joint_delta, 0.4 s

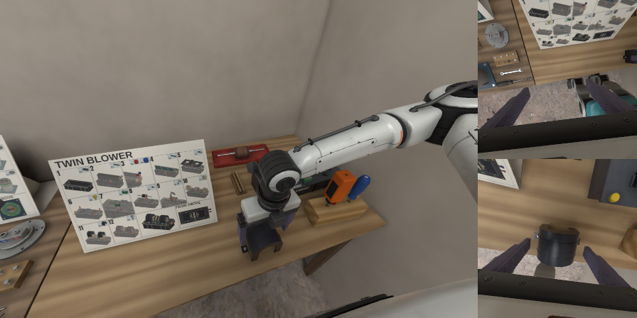R joints 99 40 -113 128 85 -73 83, 329 -142 88, 0 0 -100, 7 -100 0, 120. L joints 149 65 -113 112 -56 111 -132, 330 321 387, 0 0 -100, 0 -100 0, 128. Torso joints 402. Base. Camera 151 -21 558, 72 -19 -67, -25 -97 0

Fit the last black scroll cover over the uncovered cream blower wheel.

R445488470478429531511500 B500500500
